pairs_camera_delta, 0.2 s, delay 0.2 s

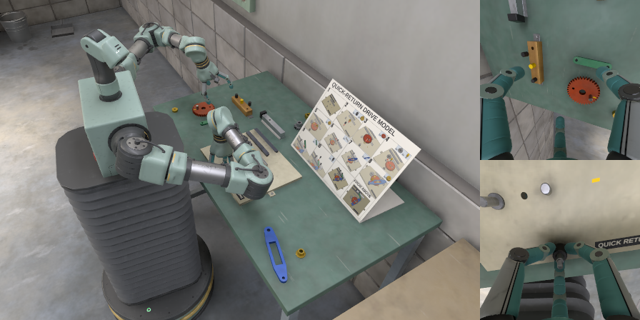R -64 27 1458, 2 71 70, -19 69 -70, 18, tips 0 -17 146, 14 9 146, -15 8 146. L -107 -309 1636, 29 55 78, -43 81 -41, 122, tips 0 69 146, 60 -34 147, -60 -34 147. Base. Camera 1057, -1 -72 -70

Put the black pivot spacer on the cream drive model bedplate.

R: position x=+1 y=+0 z=+0 grip=+7 thumb thumb_x=+0 thumb_y=-4 thumb_z=+0 index index_x=+3 index_y=+2 index_z=+0 middle middle_x=-4 middle_y=+2 middle_z=+0 | L: position x=+0 y=+0 z=+0 rotation rx=+0.1 ry=+0.0 rz=+0.0 grip=+1 thumb thumb_x=+0 thumb_y=+0 thumb_z=+0 index index_x=+0 index_y=+0 index_z=+0 middle middle_x=+0 middle_y=+0 middle_z=+0 | base forward=+0 left=+0 turn_left=+0.0
